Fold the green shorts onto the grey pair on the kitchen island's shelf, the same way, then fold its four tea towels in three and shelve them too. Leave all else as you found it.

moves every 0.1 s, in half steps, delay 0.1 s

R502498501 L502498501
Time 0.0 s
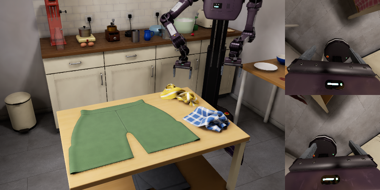C528 R582696691500600500406500533110e555600755 L665681664500600500405500533110e716627740

B499498503
B497492512
B493485525
B490477537
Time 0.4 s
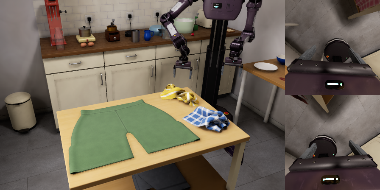C528 R583696689500600500404500529110e553600754 L667681666500600500404500529110e715627744

B488470547
L498498506 B486464556
B484459564
B483455570
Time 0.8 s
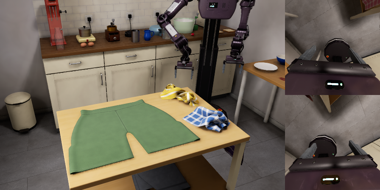C528 R586696687500600500400500510110e546600745 L673681680500600500400500510110e706627762

B483453574
B483452576
B482452575
B483454572
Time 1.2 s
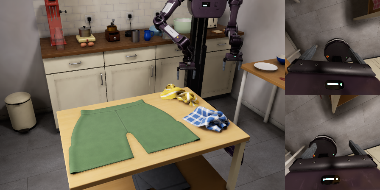C528 R590696684500600500401500487110e538600731 L676681697500600500401500487110e690627785

B484457568
B485461562
B486466554
B489472545
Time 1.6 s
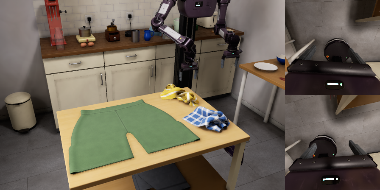C528 R593696682500600500404500471110e534600718 L676680709500600500404500470110e673627800

B491479534
B494486522
B497494510
hold
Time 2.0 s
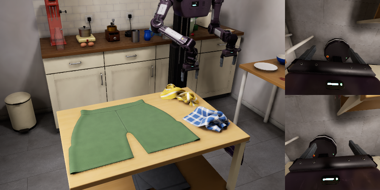C528 R595696681500600500407500463110e533600713 L675680715500600500407500463110e665627805

hold
hold
hold
hold
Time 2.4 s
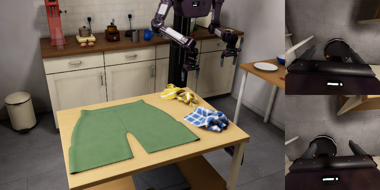C528 R596696681500600500407500464110e533600713 L676681715500600500407500463110e666627805

hold
hold
hold
hold
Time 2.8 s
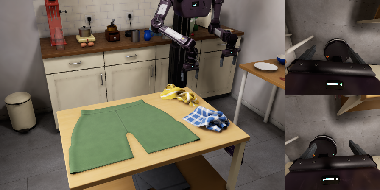C528 R595696681500600500407500464110e533600713 L676681715500600500407500463110e666627805

B500498500
B500495500
B500490500
B500486500
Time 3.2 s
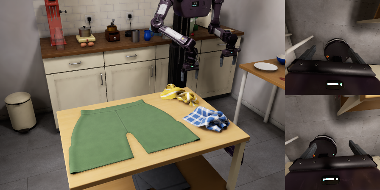C528 R593696680500600500407500464110e531600712 L674681714500600500407500463110e663627805

B500481500
B500477500
B500473500
B500469500
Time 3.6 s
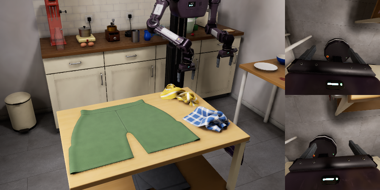C528 R584696677500600500407500464110e522600709 L665681711500600500407500463110e654627801

B500466500
B500462500
B500458500
B500455500
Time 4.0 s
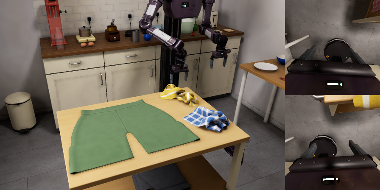C528 R569696671500600500407500464110e506600703 L649681705500600500407500463110e639627795

B500452500
B500449500
B500446501
B500444501
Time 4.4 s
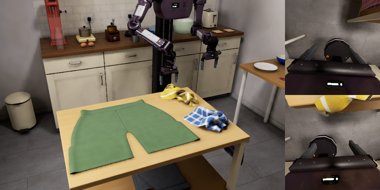C528 R548696663500600500407500463110e485600694 L628681696500600500407500463110e618627787

B500442500
B500440500
B500439500
B500437500
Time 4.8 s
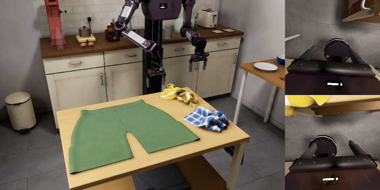C528 R520696652500600500407500463110e461600685 L600681685500600500407500463110e593627777

B500436500
B500435500
B500435500
B500435501
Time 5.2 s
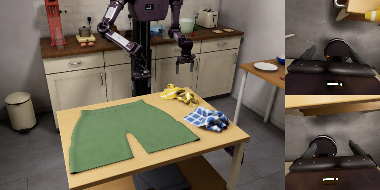C528 R496696642500600500407500463110e434600674 L577681676500600500407500463110e566627766

B500435500
B500436500
B500437500
B500438500
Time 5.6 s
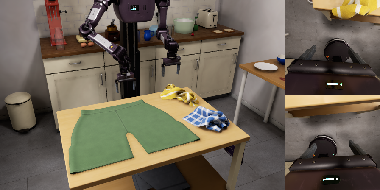C528 R467696630500600500407500463110e408600663 L547681664500600500407500463110e540627756

B500439500
B500440501
B500442501
B500445500
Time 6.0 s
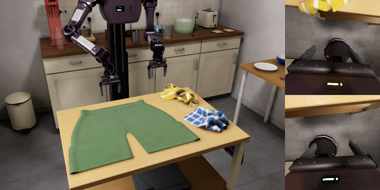C528 R442696621500600500407500463110e383600653 L523681655500600500407500463110e515627746

R501498503 B499448500
B499450500
B500453500
B500456500
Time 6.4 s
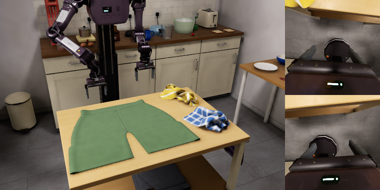C528 R422696613500600500407500463110e362600645 L502680647500600500407500463110e494627738

B500460500
B500463500
B500467500
B500470500
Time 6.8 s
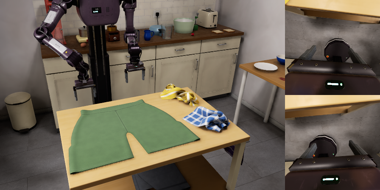C528 R409696607500600500407500463110e346600639 L489681641500600500407500463110e478627732

B500474500
B500479500
B500484500
B500488500
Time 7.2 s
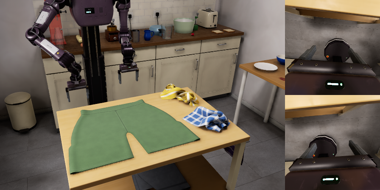C528 R399696604500600500407500463110e337600636 L480680638500600500407500463110e469627728

B500491501
hold
hold
hold
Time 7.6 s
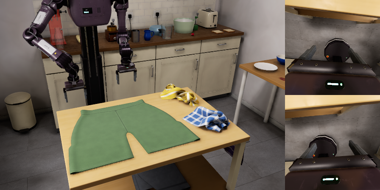C528 R398696603500600500407500463110e335600635 L478681637500600500407500463110e467627728

R503476499494500498500 L506516501493500497500
R504452495489500495500 L509536495485500494500
R505428489481500494500 L512554492477500492500
R507412488475500491500 L516568489472500490500
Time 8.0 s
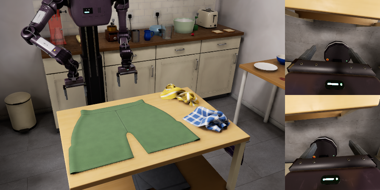C528 R399684601504599489407500463110e330597635 L481690635505599488407500463110e469627732

R509402484474500491500 L518576488468500488500
R511400485475500491500 L520576489466500487500
R512398483476500490500 L521576487466502487500
R511400485476500490500 L521576487466502487500
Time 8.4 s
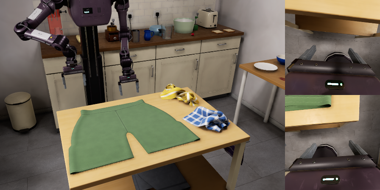C528 R401665598511596473407500463110e321590636 L484705633513594467407500463110e472627737

R511400485474500491500e478466495 L518574488466500487500
R511402485474500491500 L517570490468500488500
R507422490482500492500 L514554493474500491500
R505444493487502494500 L511538496482500492500
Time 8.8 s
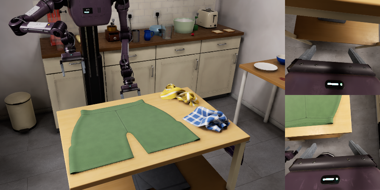C528 R403645595517588456407500463110e316583635 L488720630520583447407500464110e472627736

R503470497493500497500 L506520496489500495500
hold
R502498501
R501498503
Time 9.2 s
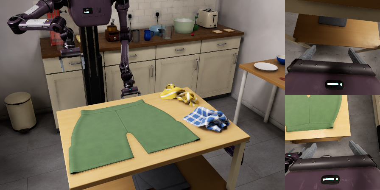C528 R403641594519587454407500463110e316582635 L489723629522580444407500464110e472627734

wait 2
R500498504
R502496505 L500500504
hold
L501498503
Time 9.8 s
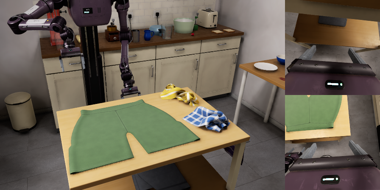C528 R403641594519587454407500463110e316582635 L488723630522580444407500464110e472627734

hold
hold
R508500517501498503497 L505480509504498502500
R516500533507494505491e524502480 L511456516506494502494
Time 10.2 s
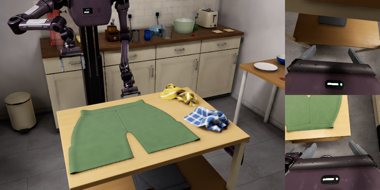C528 R404641596518587455408500462110e317583635 L489720631522581445407500462110e472627736

R525500552510490507500e534492467 L516432522507492505500
R535500565512488507484e546480455 L518416528508490506490
R537500571514486508500e552460446 L520408530509488504500
R535500570516486509492e555444443 L521408531511488505495
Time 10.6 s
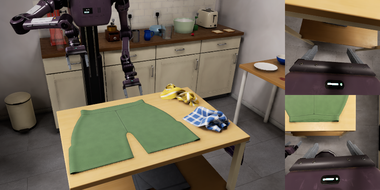C528 R411641610517592465412499453088e326578626 L493701637523585453411499455095e473625747

R533502569516486509500e564442449 L526410526510488507500
R535500570516486509493e569450456 L530408522511488505496
R538500573518486510500e573462462 L535410515511488505500
R539500576518486510495e581468470 L541412507510488507493
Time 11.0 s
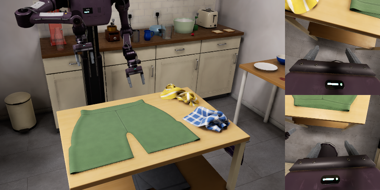C528 R418641624514596477417499445081e341567616 L499684641523589461414499448091e473623751

R541500572515484511500e587468475 L549416497510486507500
R541498570513482510495e590468483 L557420490510484507493
R541498570512480512500e593460486 L561428481509482508500
R540498568510480511495e596458496 L564432473509482508494
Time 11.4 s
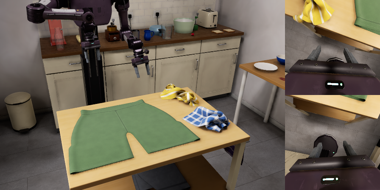C528 R428642639508599488425498434071e361559611 L511666638522593470421499438077e471626741

R540498563511482509500e590456504 L566438468509484508500
R539498561511484509496e586452509 L568442464508484506493e516504444
R537498560509482510500e584454517 L568446464508484506500e546496409
R534496556509484508500e577458523 L566446463508486508500
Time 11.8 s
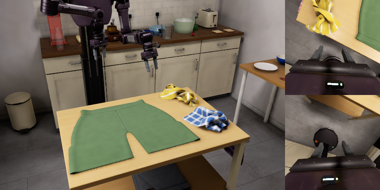C528 R438641654500600497436498423062e381549613 L528652630519596480430499428064e478626722

R520496535507490505500e542474514 L538466477505492504500
L511486494
R496498505501500498495 L496496500500498500494e498500490
R506500520504496502500 L516480489502494501500e509494465
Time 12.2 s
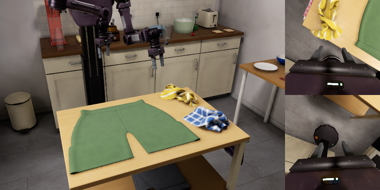C528 R439641657498600499439499421057e387546615 L532649628518597482433499426058e481625714

R525498542508488508500e553484523 L547460472505490504497
R533498545507486509500e562474529 L557458468506488507500
R528498536506490507500e544488524 L548466475505490504500
R513498525503494503500e521502511 L525478487502494501500e518482464
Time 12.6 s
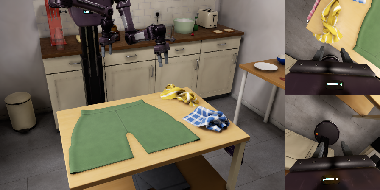C528 R446641665493600504445499416057e398543620 L543642622516598487439500421055e489619702

R498498510500498500497e506502502 L503488497500498500500
R492498503501500498497
R494498499501500498497
hold
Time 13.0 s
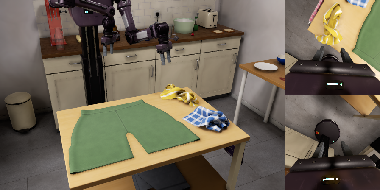C528 R445641666493600504446500416057e399543621 L543641621516598487439500420055e488618700

R501500503500500500497
hold
R497498501
hold
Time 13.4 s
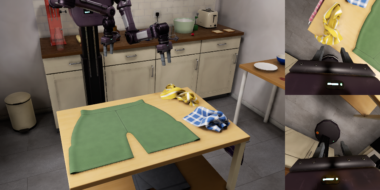C528 R446641666493600504446500416054e399543621 L544641621516598487439500420055e488618700

hold
hold
hold
hold
hold
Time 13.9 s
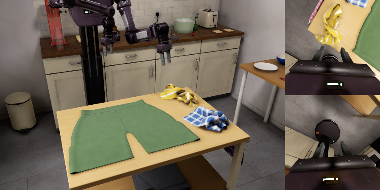C528 R446641666493600504446500416054e399543621 L543641621516598487439500420055e488618700

R496500500 L495496502
L493496501
hold
hold
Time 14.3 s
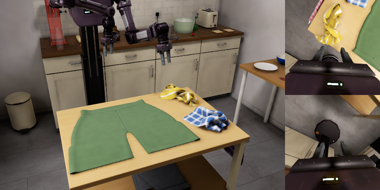C528 R446641666493600504446500416054e398543621 L543641621516598487439500420055e488619700

hold
R497502501 L497500501
R497510501e500512500 L497508501e504508495
R497524503e500526500 L497524501e504524495
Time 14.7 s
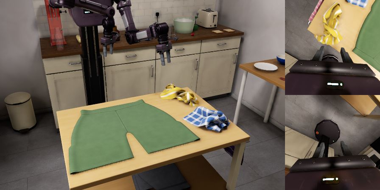C528 R446642666493600504446500416054e399544621 L543642621516598487439500420055e488619700

R495538502e500538500 L497538501e503536497
R497548501e502546501 L497546501e503540499
R497550501e502548501 L497548501e503540499
R497542501e500544500 L497542501e503538497
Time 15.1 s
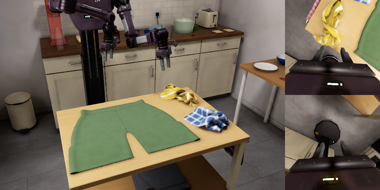C528 R446652666493600504446500416054e399554621 L543652621516598487439500420055e488628700

R497538501e500540500 L497538503e503538497
R497538501e500540500 L497538503e503538497
R497538501e500540500 L497536503e502538494
R497538501e500542500 L497536501e502538494
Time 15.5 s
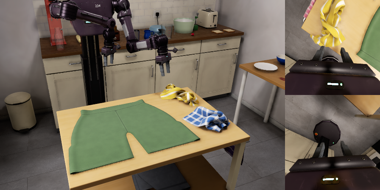C528 R446662666493600504446500416054e399562621 L543662621516598487439500420055e488637701

R497536501e498540499 L497534501e504538495
R497526501e498534499 L499524502e505536493
R497510501 L497508501
hold
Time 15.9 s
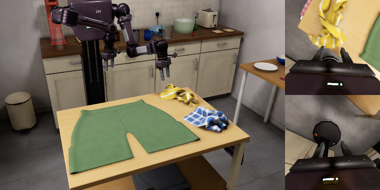C528 R446667666493600504446500416054e398569621 L543667621516598487439500420055e488645700

L497498501
hold
hold
R497500501
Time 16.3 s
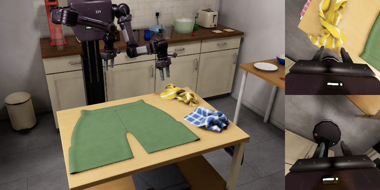C528 R446667666493600504446500416054e398569621 L543667621516598487439500420055e488644700

B503503498
B508508493
B514515487
B521521482
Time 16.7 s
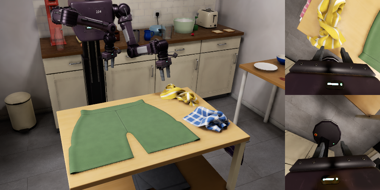C528 R448667664493600504444500417054e401569619 L544666617516598487438500422055e492644696

B527527477
B532532473
B536536469
B540540465
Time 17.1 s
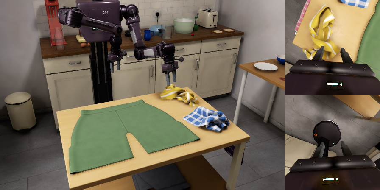C528 R463667651493600505437500423054e410569612 L555667594515598486431500428055e508644682

L497498503 B544542462
B546545460
B548547459
B549547458
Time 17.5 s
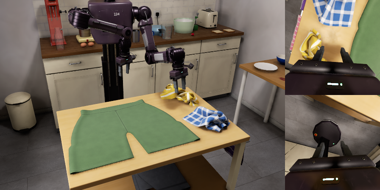C528 R478667634494600506429500430054e422569601 L563667569513598484423500436055e528644658

B549547459
B547547459
B546545460
B543542463
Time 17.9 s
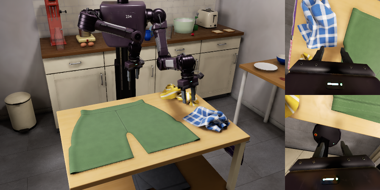C528 R493667614495600506420500439054e433569587 L569667538511598483416500446055e545644631

B540539466
B536535469
B531530473
B525525478
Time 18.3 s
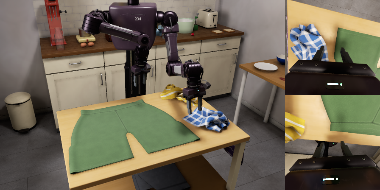C528 R503667596495600507415500447054e440569576 L571667513509598482411500455055e556645608

B519520483
B513514488
B507508493
hold
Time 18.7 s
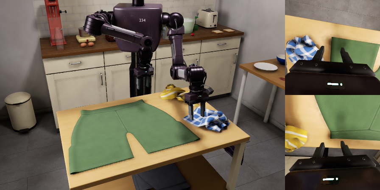C528 R506667589496600507413500451054e443569571 L571667504508598481409500458055e560645599

hold
hold
hold
hold
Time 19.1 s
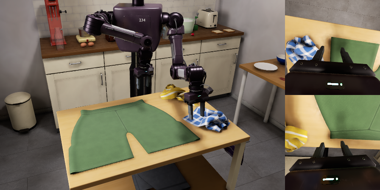C528 R506667590496600507413500451054e443569571 L570667504508598481409500458055e560644599

hold
hold
hold
hold
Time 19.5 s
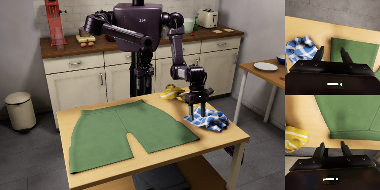C528 R506667589496600507413500451054e443569571 L571667504508598481409500458055e560644599

hold
R497514501 L497514501
R495534502 L496532500
R495552502 L494552499
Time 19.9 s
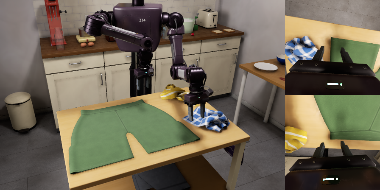C528 R505671589495600507413500451054e443571571 L570670504508598481409500458055e560645600

R495564502 L494564499
R492570503 L493572501
R493570501 L491568500
R495556502 L491554500
